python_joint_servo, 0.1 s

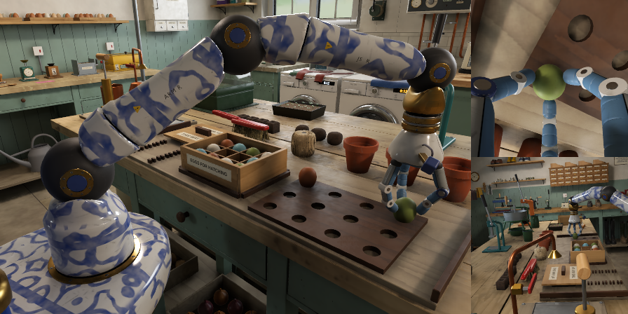R joints 42 50 -29 58 23 76 -142, 390 -494 58, 0 0 -100, 26 96 0, 40, tips 0 -28 146, 23 14 147, -25 15 146. Torso joints 484. Base. Camera -272 -478 386, 82 44 -36, 47 -88 -2
arm.servo_j([0.736, 0.880, -0.512, 1.020, 0.397, 1.330, -2.483])
arm.gripper.move(0.040)
arm.move_thumb(0.000, -0.028, 0.146)
arm.move_index(0.023, 0.014, 0.147)
arm.move_middle(-0.025, 0.015, 0.146)
torso.move(0.484)
base.move(0.000, 0.000, 0.000)

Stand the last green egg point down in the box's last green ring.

arm.gripper.move(0.035)
arm.move_thumb(0.000, -0.029, 0.146)
arm.move_index(0.019, 0.011, 0.147)
arm.move_middle(-0.022, 0.013, 0.146)
